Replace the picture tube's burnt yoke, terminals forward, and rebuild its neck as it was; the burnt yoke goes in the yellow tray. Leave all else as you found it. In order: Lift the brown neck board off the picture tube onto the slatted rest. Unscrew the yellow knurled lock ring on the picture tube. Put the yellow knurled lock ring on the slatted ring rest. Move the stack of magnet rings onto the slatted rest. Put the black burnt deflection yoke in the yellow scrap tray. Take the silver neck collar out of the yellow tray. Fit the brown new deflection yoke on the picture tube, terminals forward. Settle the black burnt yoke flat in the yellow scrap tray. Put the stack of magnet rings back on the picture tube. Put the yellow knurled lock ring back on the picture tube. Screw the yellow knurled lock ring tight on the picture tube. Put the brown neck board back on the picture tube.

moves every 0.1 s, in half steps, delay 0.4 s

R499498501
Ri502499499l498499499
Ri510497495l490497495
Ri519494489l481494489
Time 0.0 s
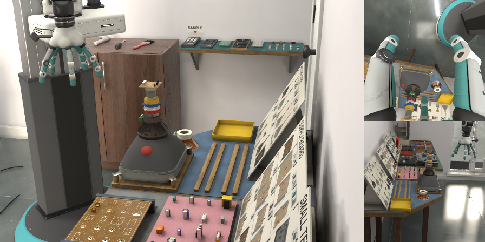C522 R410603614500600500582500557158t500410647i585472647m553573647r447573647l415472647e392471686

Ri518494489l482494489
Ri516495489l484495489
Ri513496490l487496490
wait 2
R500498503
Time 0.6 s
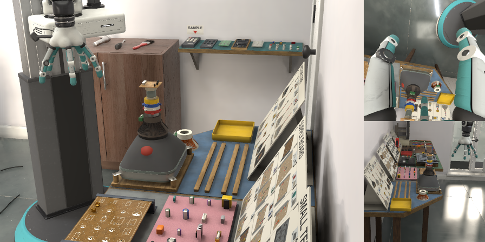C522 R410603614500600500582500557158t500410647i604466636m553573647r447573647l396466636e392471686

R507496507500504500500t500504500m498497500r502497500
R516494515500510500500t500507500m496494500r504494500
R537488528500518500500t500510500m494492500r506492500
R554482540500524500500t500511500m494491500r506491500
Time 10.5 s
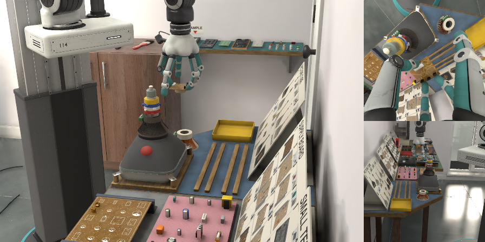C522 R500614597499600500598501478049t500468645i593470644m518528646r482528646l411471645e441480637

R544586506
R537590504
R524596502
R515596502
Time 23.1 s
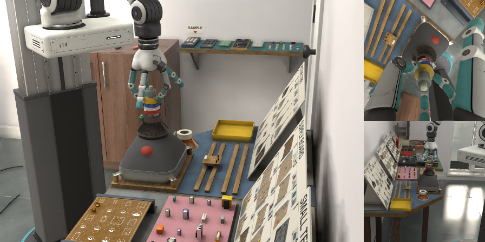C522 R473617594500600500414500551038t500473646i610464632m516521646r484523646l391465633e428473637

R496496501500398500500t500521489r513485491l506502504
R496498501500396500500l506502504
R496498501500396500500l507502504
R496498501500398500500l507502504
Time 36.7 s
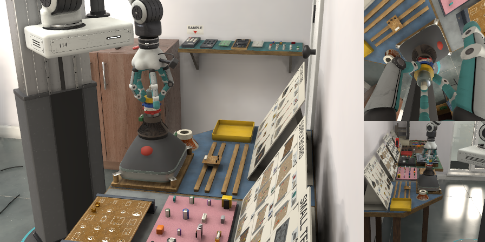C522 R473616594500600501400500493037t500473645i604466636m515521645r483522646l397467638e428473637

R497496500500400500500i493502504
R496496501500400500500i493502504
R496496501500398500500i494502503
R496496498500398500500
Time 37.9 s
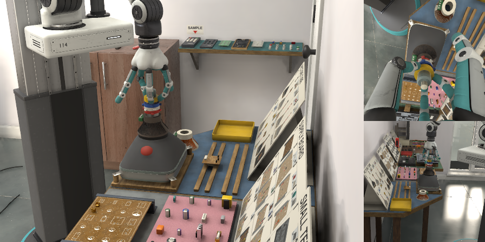C522 R474616594500600500580500439037t500473645i589471645m516521645r485522646l405470643e428473637

R497496500500400500500
R497498500499400499500
R497498500499400499500
R497498500499418501500
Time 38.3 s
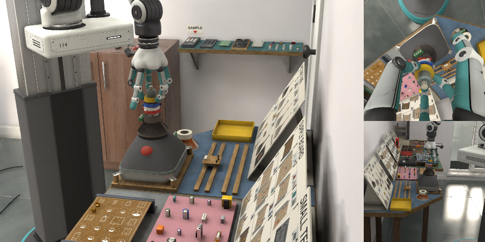C522 R473616594500600500600500502037t500473645i589471645m516521645r485522646l405470643e428473637

R497498500499458501500
hold
Rm488486491r511485491
hold
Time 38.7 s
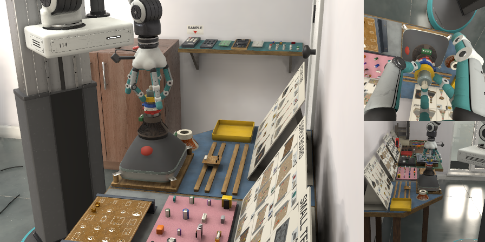C522 R473616594500600500574500568037t500473645i589471645m516521645r485522646l405470643e428473637

hold
hold
hold
hold
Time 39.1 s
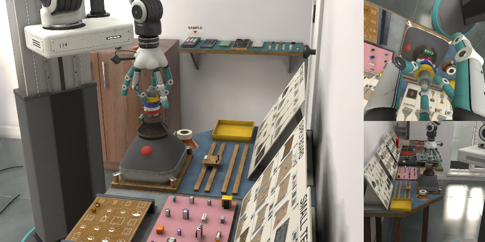C522 R473616594500600500571500571037t500473645i589471645m516521645r485522646l405470643e428473638

R497494500
R497490500
R497480500500506500500
R497470500500512500500
R497450500501522499500
R500432500501530499500
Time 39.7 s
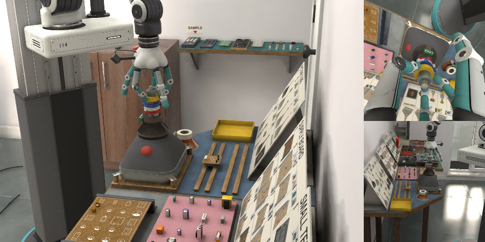C522 R473615594500600500571500570037t500473645i589471645m516521645r484522646l405470643e427473638

R514436495500534500500
R531456490500536500500
R553482483500536500500
R566504480500536500500
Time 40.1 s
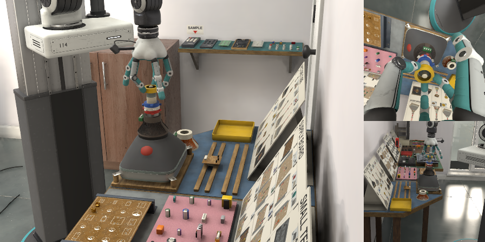C522 R474603594501600500583499556037t500473645i589471645m515521645r484522646l405470643e422469643

R566526480500536500500
R560542479500536500500
R554550482501538499500
R552554482500538497500
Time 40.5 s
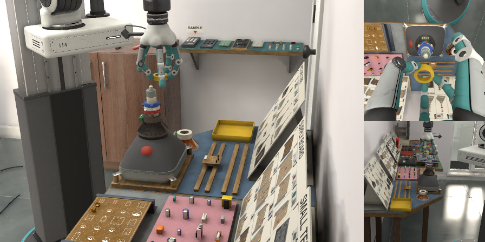C522 R485600590500600500594500534037t500473645i589471645m515521645r484522646l405470643e426471641

R553554483499536499500
R553556483499536499500
R553556483499536499500
R553556483499536499500
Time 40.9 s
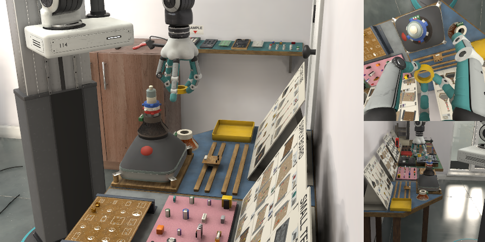C522 R500613586500600500600500502037t500473645i589471645m515521645r484522646l405470643e439480634

R553554483500536497500
R553554483500536497500
R552556482499536499500
R552558482499536499500
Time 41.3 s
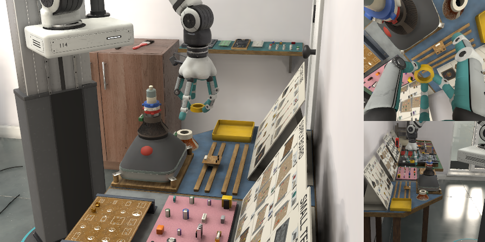C522 R511624582499600500597501477037t500473645i589471645m515521645r484522646l405470643e450493628

R553564483499536499500
R551574485499534499500
R540588487500528497500
R526596490500520497500
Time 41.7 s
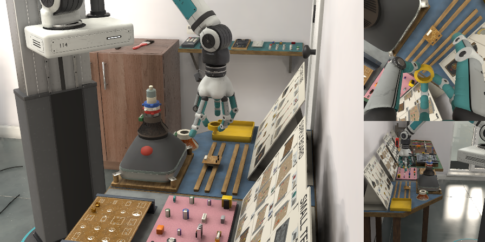C522 R525639578500600500585500448037t500473645i589471645m515521645r484522646l405470643e460508623

R512596495499510499500
R503586500
R499562501
R497536500t500515493m491489494r509488494l496498498
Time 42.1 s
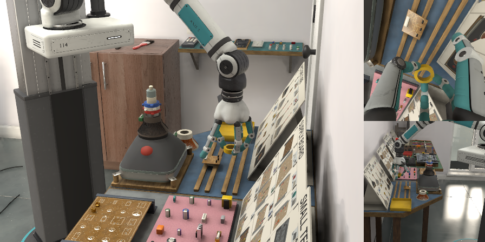C522 R533659575499600500573501432037t500473645i589471645m515521645r484522646l405470643e467530620

R497516500t500505498m497496498r503496498l499499499
R497504500t500499500m500501500r500501500l501500500
Rl502501501
R497498500t500499500m501501500r500501500l503502502
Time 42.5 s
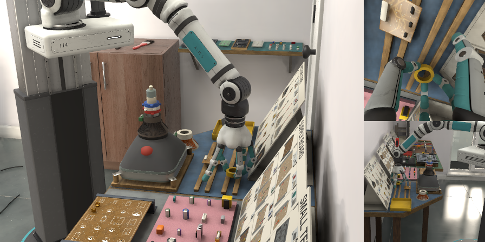C522 R534671575500600500573500432037t500473645i589471645m515521645r484522646l405469643e469542619

Rl502501502
Rt500497500i504499498m502503500r498503500l499500500
Rt500496500m502503500r497503500l498499499
Rr497503500l496498497
Rt500499500i503499498r499501500l496498497
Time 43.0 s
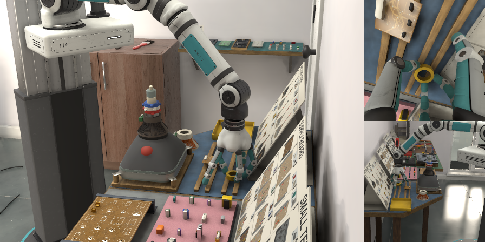C522 R534672575500600500573500432042t500471646i589471645m517523646r483524646l406470644e469543619

Rt500501500
Rm502502500
hold
hold
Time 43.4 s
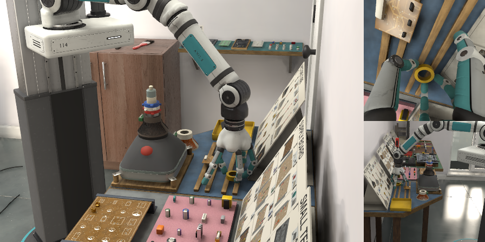C522 R534672575500600500573500432048t500468646i594469642m518525645r481527646l405469643e469543619

R500496503m502502501
Rm502502501
R499498501m502502501
Rm502502501
hold
R497492500t500496500i506498497m504505501r498503500l494498496
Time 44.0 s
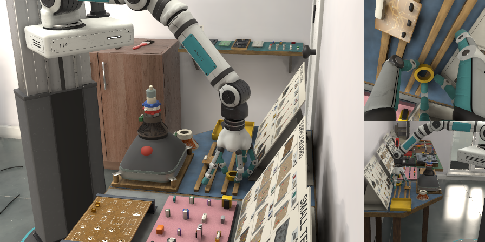C522 R534672575500600500573500432048t500468646i594469642m519526646r481527646l405469643e469543619

R497480500t500492501i509497495m507510501r496506500l489497492
R499458501t500489501i514496491m510513501r494508501l491497493
R497434503i512496491m508511500r495507500l489496491
R491416503500502500500t500495500i509497493m503504500l491497492
R481404504501506501500i506498495m499499500l492498494
R467402509501510501500t500499500m498497500r499501500
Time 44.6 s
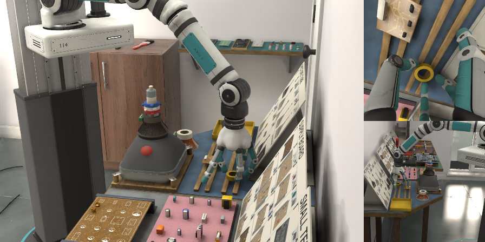C522 R534669575500600500573500432059t500463646i601467639m523531647r479530646l399467640e469539619

R454408515500514500500t500499500l496499497
R444416519500516500500l496498496
R434422520501520501500m499499500l496498496
R430426522501522501500
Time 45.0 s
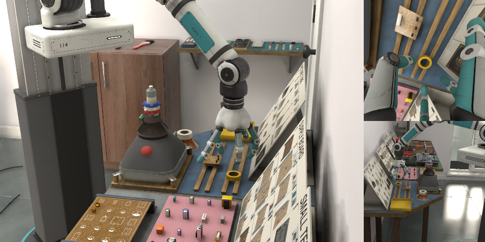C522 R532651576500600500571500430073t500457646i612464630m527538647r475535646l393465634e465520621

R428426523501522501500
R428426523501520501500
R428426523501522501500
R428426523501522501500l499500499
